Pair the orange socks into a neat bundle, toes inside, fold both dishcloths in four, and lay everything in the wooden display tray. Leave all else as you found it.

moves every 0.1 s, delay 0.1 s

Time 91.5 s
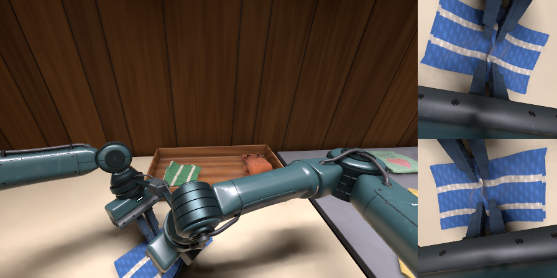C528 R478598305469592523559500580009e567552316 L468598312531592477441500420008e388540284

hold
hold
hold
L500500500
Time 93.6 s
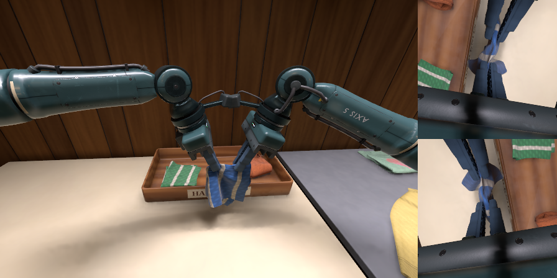C528 R516564336460592504493492599009e601544304 L504564335538592510507508401004e416516296

R500501500 L499501500500500500500
hold
hold
hold
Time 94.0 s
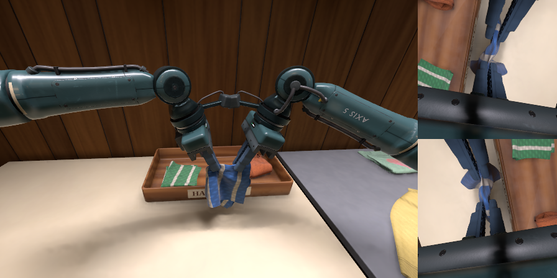C528 R516564336460592504493492599009e601543304 L504564335538592511508508401004e415516296

hold
hold
hold
hold
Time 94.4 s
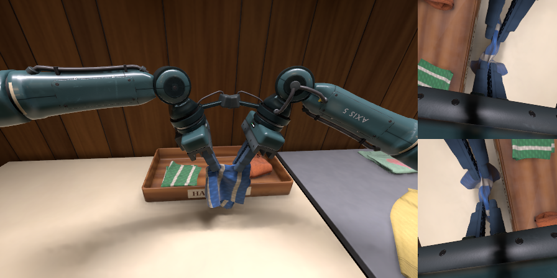C528 R516564336460592504493492599009e601544304 L504564335538592511508508401004e415517296

hold
hold
hold
hold
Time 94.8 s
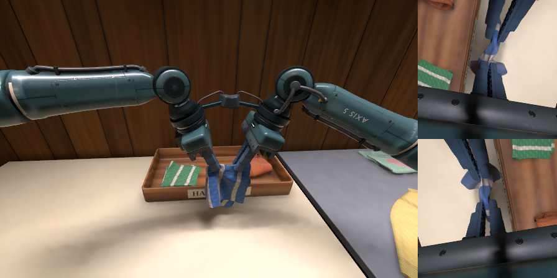C528 R516564336460592504493492599009e601544304 L504564335538592511508508401004e415517296

hold
hold
hold
R501503500500500507500 L500500500499500507500e513489500
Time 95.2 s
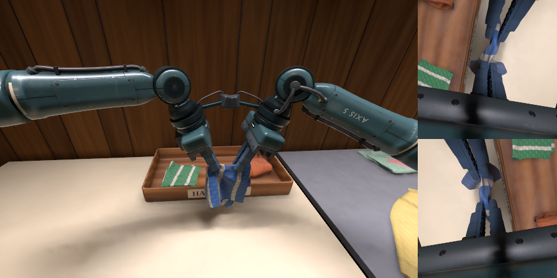C528 R516564336460592504493492599009e601544304 L504564335538592511508508401004e415517296

R500506500500500514500 L500500500499500515500
R501507500499500518500 L501499500499500519500
R499507500499500519500 L500500500499500519500
R498508500499500519500 L499500500499500518500
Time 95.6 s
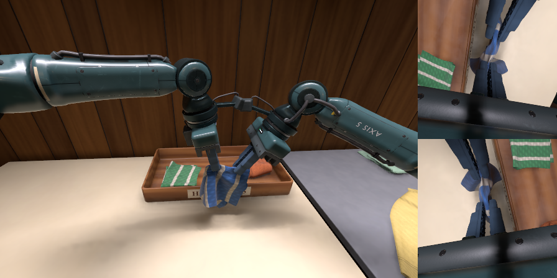C528 R516567336443582503494492600009e607549300 L504564335518598509506508400004e424511297

R498507500499500517510 L500499500500500516500
R499504500499500510507 L500499500500500510500
R499502500500500504513
R497503500
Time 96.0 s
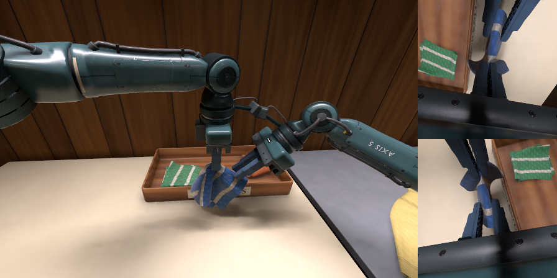C528 R515569336428569502496493600016e612557293 L504564335500600508504508400004e436508298

R497505500500500502509
R496506499500500503500
R497506500500500504500
R498504500
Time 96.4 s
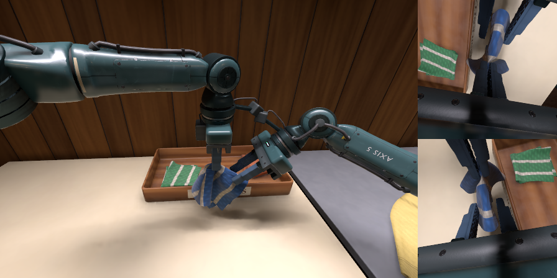C528 R514571335426567502496493600030e613558293 L504564335500600508504508400004e437508298

hold
hold
hold
hold
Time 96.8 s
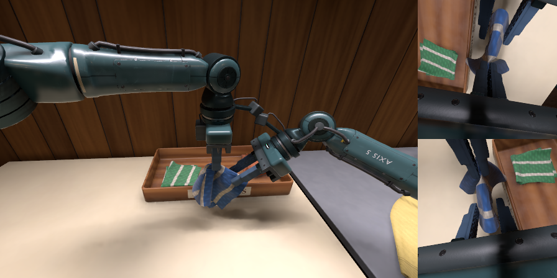C528 R513572336424565502496493600030e613559292 L504564335500600508504508400004e437508298

hold
hold
hold
hold
R493497499499500505500 L494496499499500506500
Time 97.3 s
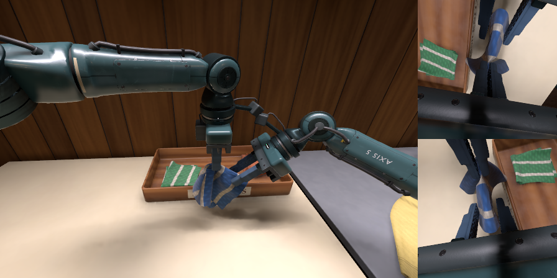C528 R513572336424566502496493600030e613559292 L504564335500600508504508400004e437508298

R487495499499500511503 L488492499499500512500
R485495499499500513500 L487490499499500515500e518489494
R485496499499500513500 L487491499499500515500
R484496498500500513500 L486490499499500515500
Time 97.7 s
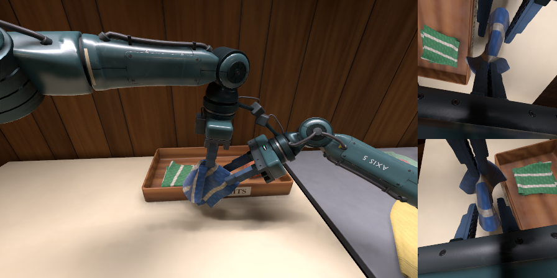C528 R508570335416554501497494600033e613563292 L499561334483598506503507400004e441505296

R484496499500500513500 L486491499499500515500
R484496499499500513500 L486491499499500515500
R484496500499500513503 L486491499500500515500
R484497499499500513500 L486490499500500515500e517491492
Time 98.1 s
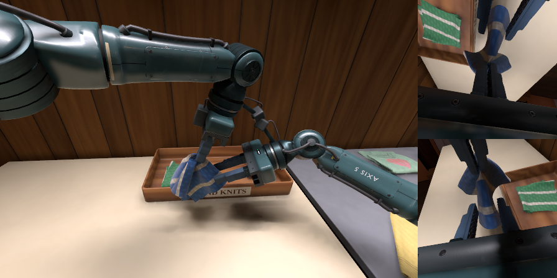C528 R501568334407536500498495600033e611569291 L493557334462592504502505400004e448503295

R485497499499500512500 L487491500499500514500e518489489
R491498499500500507500 L492494500e512493493
L497498500500500503500
hold
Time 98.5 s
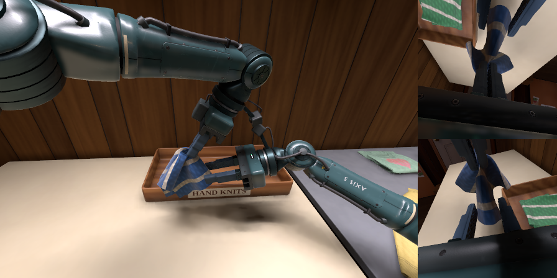C528 R496567334403523499498496600036e608575291 L489554334448585503501505400004e454500292

R500500500
hold
hold
hold
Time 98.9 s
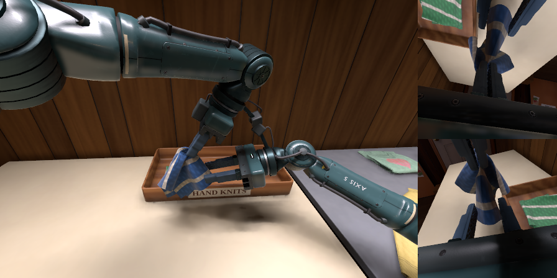C528 R496567334403524499498495600036e608575291 L489554334448585504501505400004e455500292

hold
hold
hold
hold
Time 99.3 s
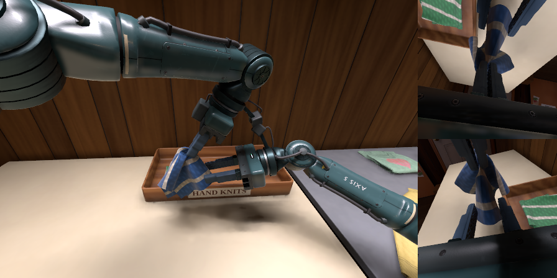C528 R496567334403524499498495600036e608575291 L489554334448585504501505400004e455500292

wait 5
R502500500500500500503
R514499501500500497500
R528497501500499494504
R534496501499499493500
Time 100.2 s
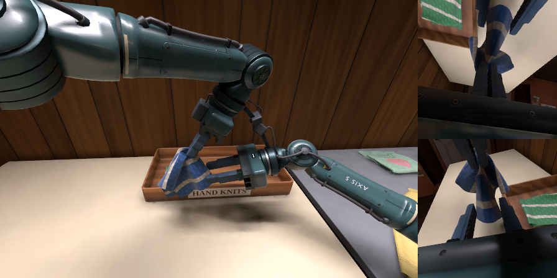C528 R499567334403525499498495600039e610574290 L489554334448585504501505400004e455500292

R532497501499499493500e517483489 L500500499500498499500
R522494499500500494500e511484494 L498499498501488496500
R510491496500500495500 L496498497501477492500
R503490494499499495500 L495498496501472490500
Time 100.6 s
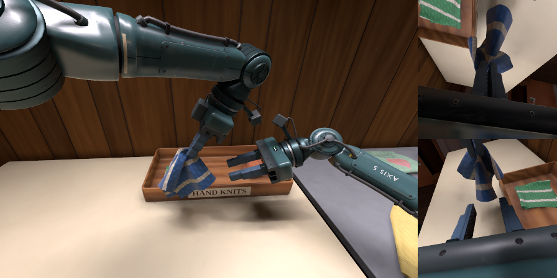C528 R511565335406535499497496600040e616568286 L489553333450586501508505400004e454500292

R502490494499499495500 L495498495502471489500e482498501
R503489494500500496500 L495497495502470489500e480496499
R503489493500500496500 L495496495501471490500e478497499
R503489494500500495500 L495497496501471490500e477497499
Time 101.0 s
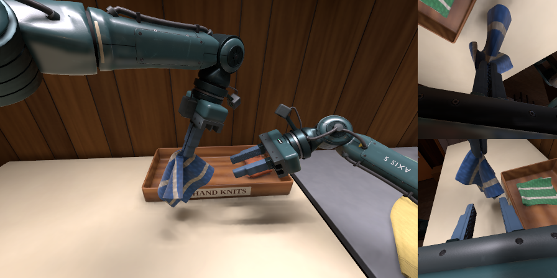C528 R513560332409541498496497600040e617564286 L487552331467593485550503413003e446499292

R503490494500499495500 L496497496501471491500e475497497
R502490494500499496500 L496497496500471491500e475497496
R502489494499499495500 L496497496499470491500e474496494
R500489495499499494500 L495497496499470492500e472497493
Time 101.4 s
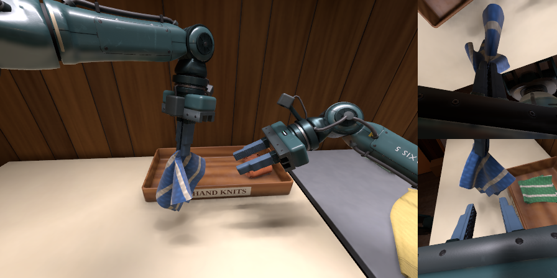C528 R514556329412547497495497600040e617560287 L485551329489597477581495442003e436498291

R498490497499499493503 L495497496500470492500e467503495
R497492499500499492500 L496498496500470491500e463509496
R497492499500499492500 L496498496499470491500e463509493
R496492499499500492500 L496497496499471491500e466505489
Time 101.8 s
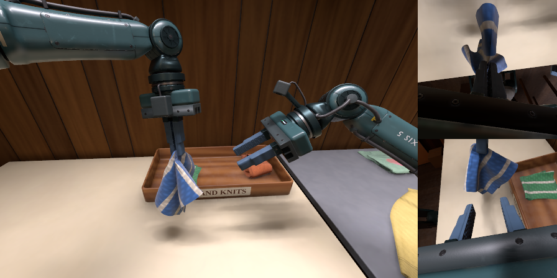C528 R514552328417556496493498600043e615555291 L483550327512596477597484483003e422499288

R496492500499500492500 L496497495499471492500e466507488
R495492500500499491500 L495497495499471492500e467506485
R495493500500499492503 L495498497500473492500
R497495500500500495500 L498497498500482495500
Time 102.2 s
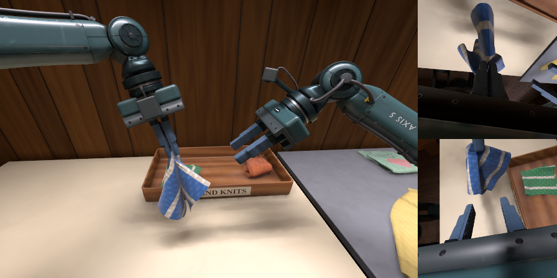C528 R512548328425566495493499600043e610550297 L481549325533593486592472525003e408502283

R500498500500500498500 L500499499
hold
hold
hold
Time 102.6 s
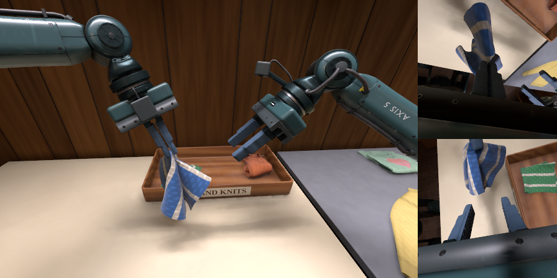C528 R511547328429570495492500600046e608547299 L481548325538592492586468540003e403501279

hold
hold
hold
hold
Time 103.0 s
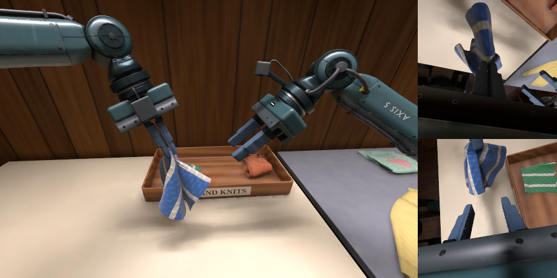C528 R511547328429570495492500600046e608547299 L481548325538592492586468539003e404501280

hold
hold
hold
hold
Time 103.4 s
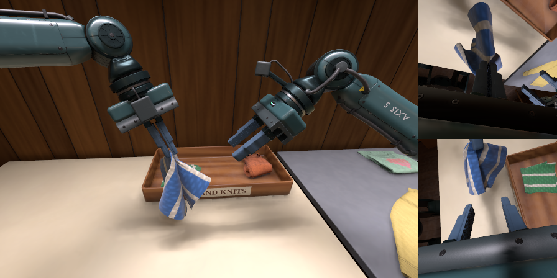C528 R511547328429570495492500600046e608547299 L481548325538592492586468539003e404501280

hold
hold
hold
hold
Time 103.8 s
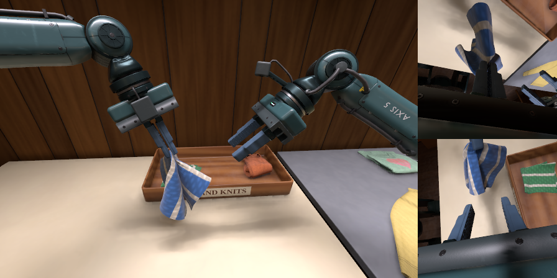C528 R511547328429570495492500600046e608547299 L481548325538592492586468539003e404501280

R489505494
R478511488500500499500
R473514486
R475513487500500499500
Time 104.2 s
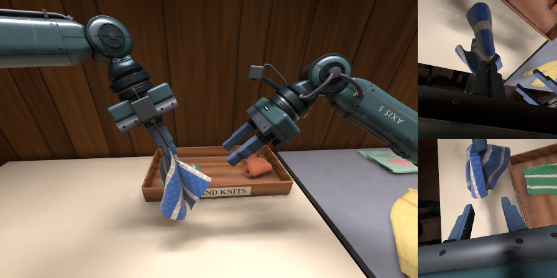C528 R507549325429570495492500600046e606548300 L481548325538592492586468539003e404501280

R479513490
R482514494
R484515497
R486513499
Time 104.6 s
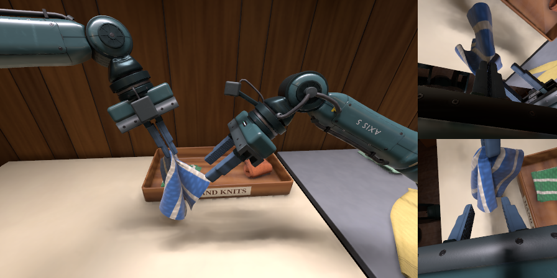C528 R498555321430571495492500600046e602549303 L481548325538592492586468539003e404501280

R491508500
hold
hold
R501500500499500500460
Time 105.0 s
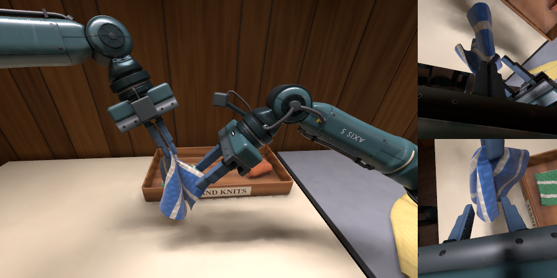C528 R494559320430571495492500600046e599551305 L481548325538592492586468539003e404501280

R500500500499500500460
R500500500500500500460
hold
hold
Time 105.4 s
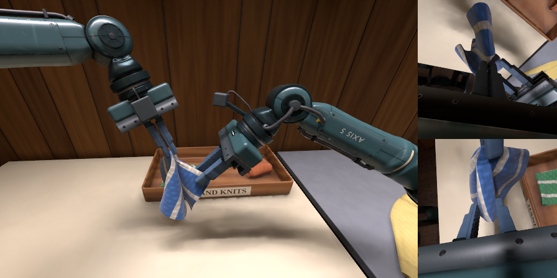C528 R494559320430571494492501600023e599551305 L481548325538592492586468539003e404501280

hold
hold
hold
hold
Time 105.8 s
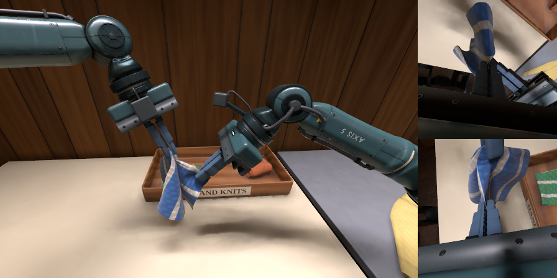C528 R494559320430571494492500600003e599551305 L481548325538592492586468539003e404501280

hold
hold
hold
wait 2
R505484502 L504484502
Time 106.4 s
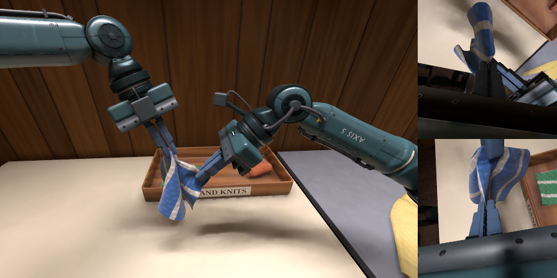C528 R494559320430571494492500600003e599551305 L481548325538592492586468539003e404501280

R510468504 L509467504
R512460504 L512460504e516492505
R511461504 L512462504e516495507
R511461505 L511462505e518497509
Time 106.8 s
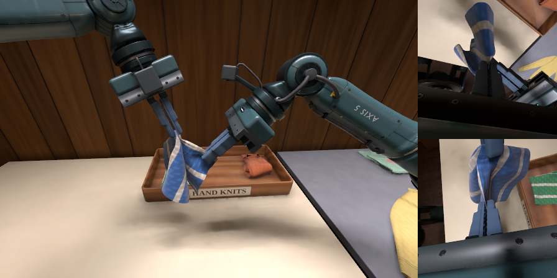C528 R498546322430571494492500600003e599546305 L484535327538592492586468539003e408499281

R510465505 L511464504500500500515e519496507
R506478503 L507477503
R502492501 L502491501500500500521
L499496500
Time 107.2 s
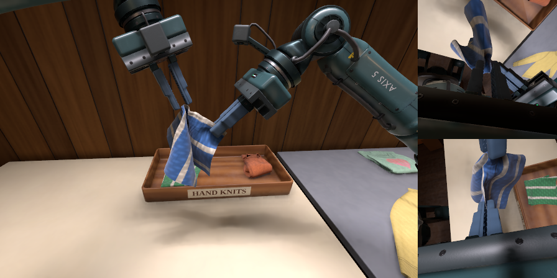C528 R501534323430571494492500600003e598539306 L488523328538592492586468539019e415497284

L495494500502502499507
R504496500502501496500 L483492499510510496500
R507492500505501492500 L471492498517519494504
R505491500506501489500 L465494497521523493500
